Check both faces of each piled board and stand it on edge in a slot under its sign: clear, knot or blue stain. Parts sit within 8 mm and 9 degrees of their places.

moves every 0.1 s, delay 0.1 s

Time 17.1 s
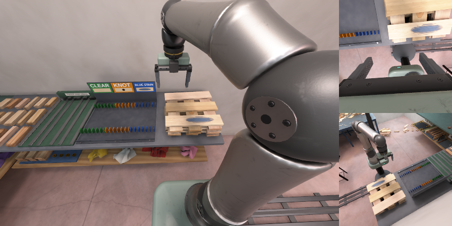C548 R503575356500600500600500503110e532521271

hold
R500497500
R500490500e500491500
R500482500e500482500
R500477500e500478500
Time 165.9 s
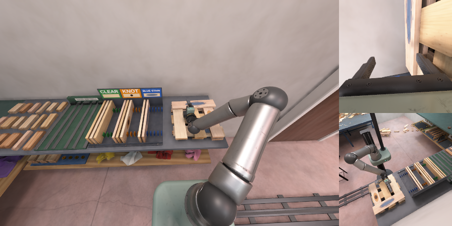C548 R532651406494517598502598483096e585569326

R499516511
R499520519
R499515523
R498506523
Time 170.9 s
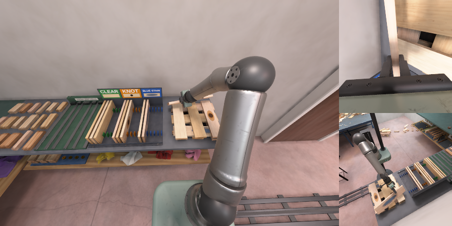C548 R523648414483577561521563426015e549540316

R482493484491490496500
R481494482490488495500
R479494480490486494500
R476495478491486494500
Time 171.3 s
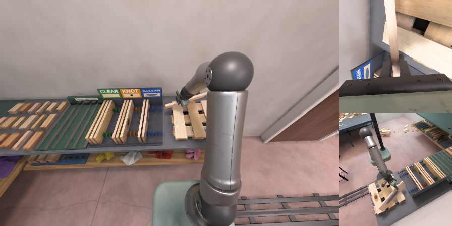C548 R515645406479587545538550422015e533536312

R475496477491486494500
R474497477491485493500
R473497478492484493500
R473497477493485493500
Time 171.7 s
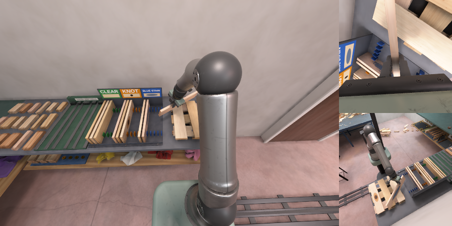C548 R503644396479594527559535427015e525535309

R472498476493485492500
R471499476493485492500
R471499476493485492500
R471499476494486491500
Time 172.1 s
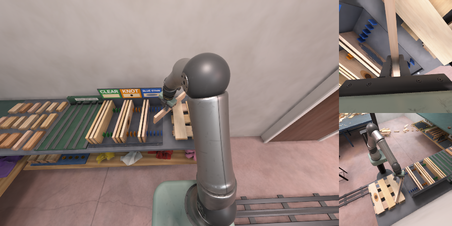C548 R492643387484598514575521438015e518535306

R471499478495486490500
R474499480495487491500
R482499486496491493500
R489499492498495495500
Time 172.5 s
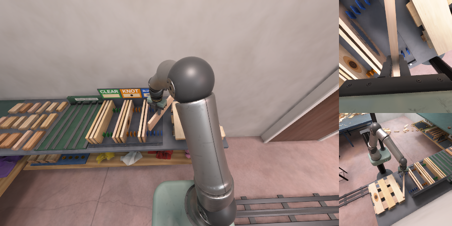C548 R480643377496600503589505454015e510536305

R494500496
hold
R501499500501500500500
hold
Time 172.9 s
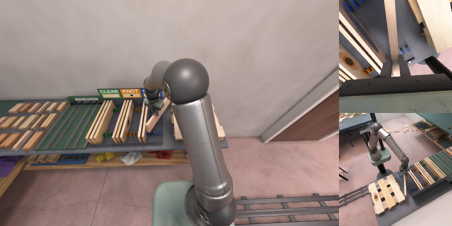C548 R477643375500600500591500458015e508537305

R500499500
R497499499501497500500
R494498496501494501500
R489500489501490503500
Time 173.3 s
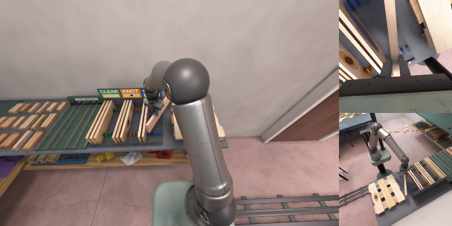C548 R476643375500600501592500461015e508536304

R485502483500486504500
R482502483500483504500
R481501489501482504500
R482500498501482503500
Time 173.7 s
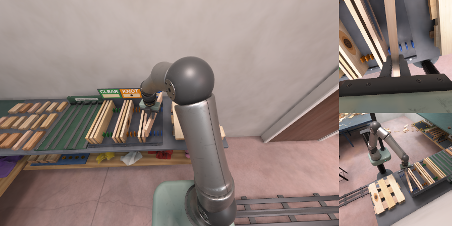C548 R469644368494600501598506483015e509535303

R484501508501483503500
R491518511501489502500
R497535509
R499538507501500500500
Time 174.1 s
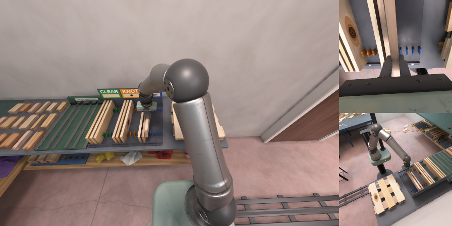C548 R464649371490600500599510503015e508538307

R500532505
R501525503
R500521502
R499516501501500498500
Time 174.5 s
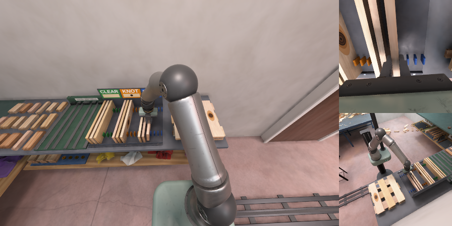C548 R464663373490600500599510503015e505544314

R498512500501500497500
R499509500501500497500
R500506501
hold
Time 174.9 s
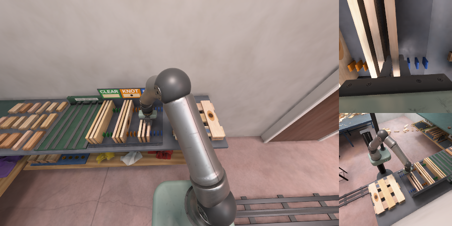C548 R463668373494600501600506503015e502548317

R500501500
hold
hold
R500502500499500500510
R500502500499500500506
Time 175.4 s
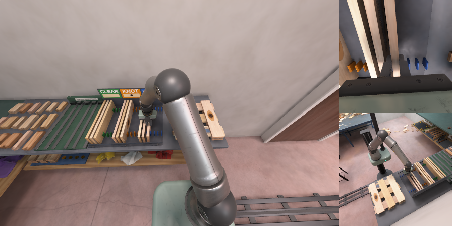C548 R463668373494600501600506503018e501548317

hold
hold
R500498500
R500495500
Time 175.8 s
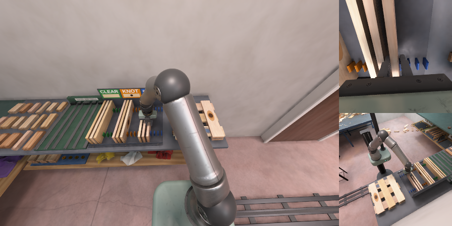C548 R463669373494600500600506503021e501548317

R500488500
R500480500
R500477500
R500479500
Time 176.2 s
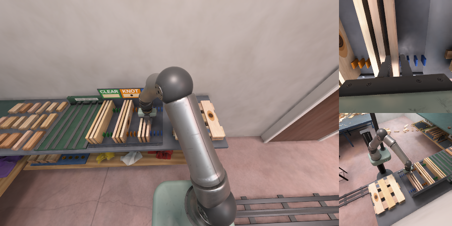C548 R463662373494600500600506503021e502546315

R500486500
R500494500
hold
hold
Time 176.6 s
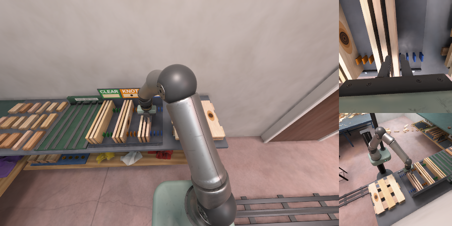C548 R463657373494600500600506503021e504543312

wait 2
B500496500
B500487500
B500479500
B500481500
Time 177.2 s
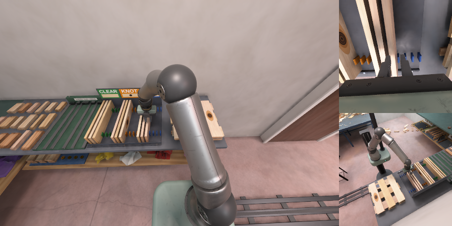C548 R463657373494600500600506503021e503543312

hold
R498500499
hold
hold
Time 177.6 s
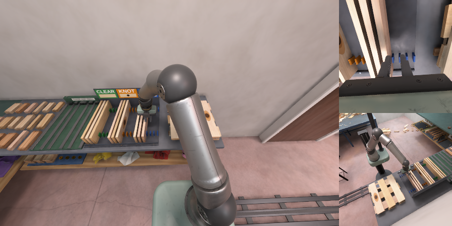C548 R463657373494600500600506503021e504543312

hold
hold
R506502502500500502540
R513504505501501504540
R524505509502502508540
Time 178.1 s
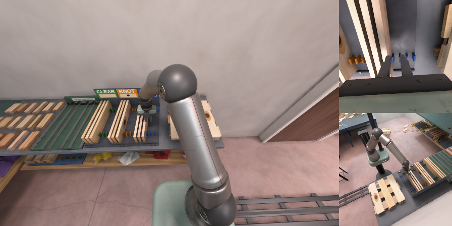C548 R464658373493600500600507503026e505543313

R533505512502502511539
R538503512501502512500
R538502510501502512500
R538500508500501512500
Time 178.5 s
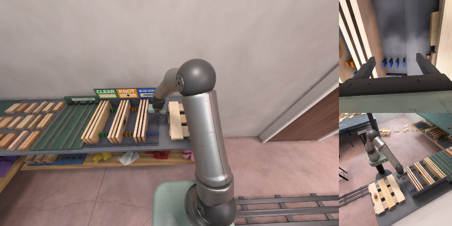C548 R477660378479598503598521500096e518541316

R538499507500501512500
R539498506500501512500
R540497506500501513500
R543496506499500513500
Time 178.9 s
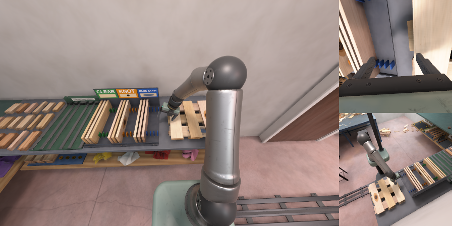C548 R494659381462592504592538499096e538541318

R546495506499500514500
R547494505499500514500
R548494503499500514500
R548494503499499515500
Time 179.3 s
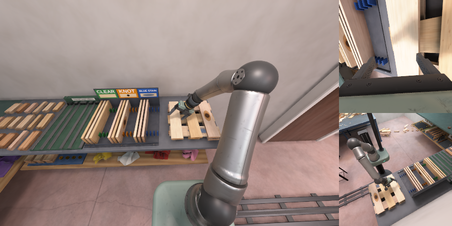C548 R514657383443582503582557498096e558545319

R549494503499499515500
R549494502499499514500
R548494501500499514500
R549494500500498514500
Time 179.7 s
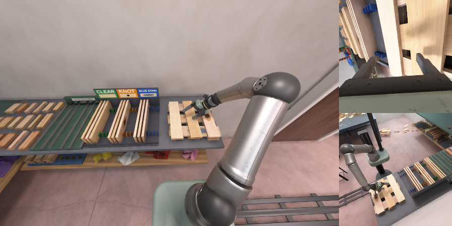C548 R535654384427568502568573499096e577552317

R549495500499498514500
R549496499499499514500
R549497498499499515500
R550498497500498515500
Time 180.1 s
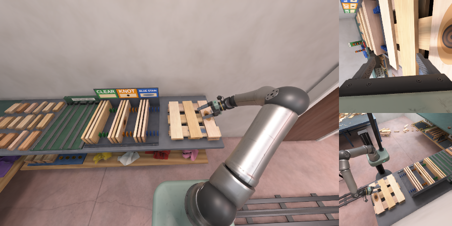C548 R557652384414551500551586500096e592564317

R549500496500498514500
R547503495500499514500
R543506494500500513500
R535507494500500511500
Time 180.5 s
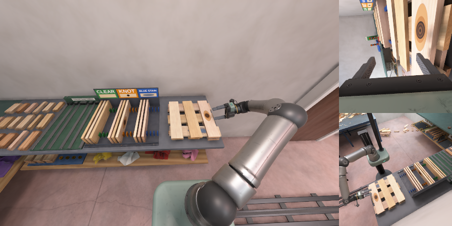C548 R576651382406534498534594501096e604582316

R525507494500500508500
R515506496500500505500
R508503499500500503500
R503501500
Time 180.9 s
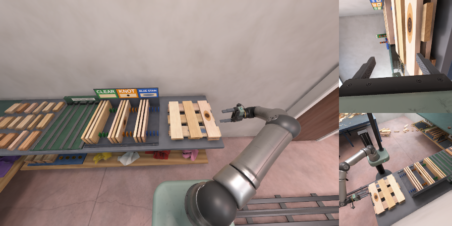C548 R590655380402519498519598501096e610595315

hold
hold
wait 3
R499499500
hold
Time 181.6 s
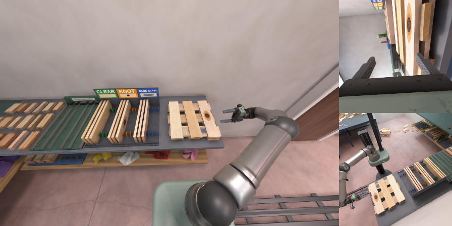C548 R591655380402517498517598501096e610596315

hold
hold
R499504500
R497509500
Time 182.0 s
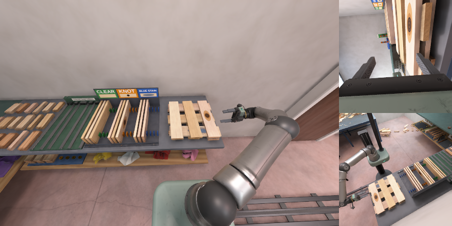C548 R591655380402518498518598501096e610596315

R489517501
R482521500
R477515499
R476506499
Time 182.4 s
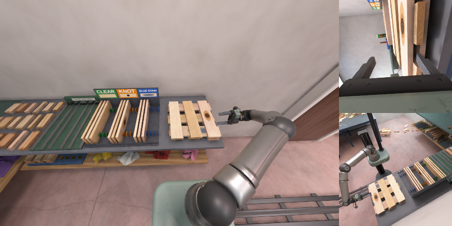C548 R585662380402517498517598501096e610598316

R479501500
R484500500
R490500500
R494500500
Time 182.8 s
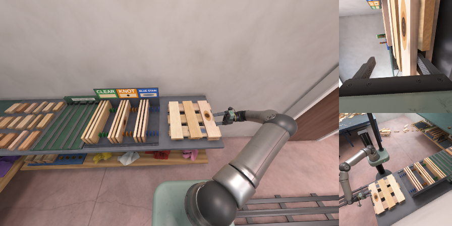C548 R577663380402517498517598501096e608595317

R498500500
hold
R500500499500500500460
R500500500
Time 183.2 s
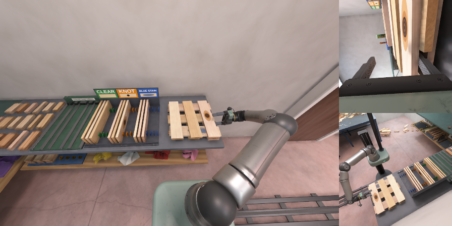C548 R576663380402518498518598501091e608594317

hold
hold
R500500500500500499486
R501503500500500494500
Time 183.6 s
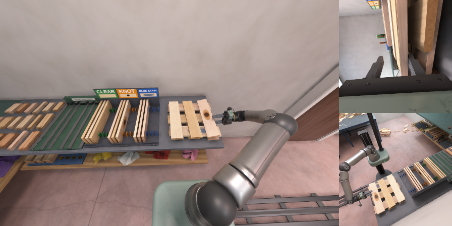C548 R576663380402518498518598501043e608594317

R501506500501500489487
R501507500501500487500
R501507500500500487500
R501504500500500492500
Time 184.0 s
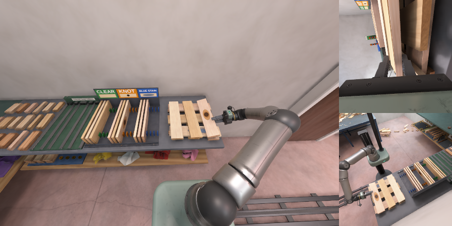C548 R577666380406533498533594501030e606588317

hold
hold
R500500500500500500470
hold
